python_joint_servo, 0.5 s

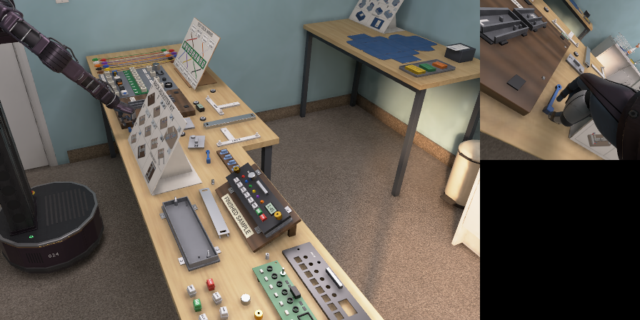R joints 56 53 -111 88 6 -34 100, 462 -273 804, -1 0 -100, 100 -6 -1, 13, tips 12 21 105, 13 57 106, 5 36 63, -8 34 56, -18 33 51. Torso joints 793. Base. Camera 265 -1991 1707, 33 77 -55, 92 -39 0
arm.servo_j([0.982, 0.930, -1.932, 1.537, 0.099, -0.599, 1.745])
arm.gripper.move(0.013)
arm.move_thumb(0.012, 0.021, 0.105)
arm.move_index(0.013, 0.057, 0.106)
arm.move_middle(0.005, 0.036, 0.063)
arm.move_ring(-0.008, 0.034, 0.056)
arm.move_little(-0.018, 0.033, 0.051)
torso.move(0.793)
base.move(0.000, 0.000, 0.000)

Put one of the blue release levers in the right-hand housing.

arm.servo_j([0.921, 0.887, -1.905, 1.451, 0.047, -0.567, 1.784])
arm.move_index(0.012, 0.058, 0.106)
arm.move_ring(-0.009, 0.034, 0.055)
torso.move(0.794)
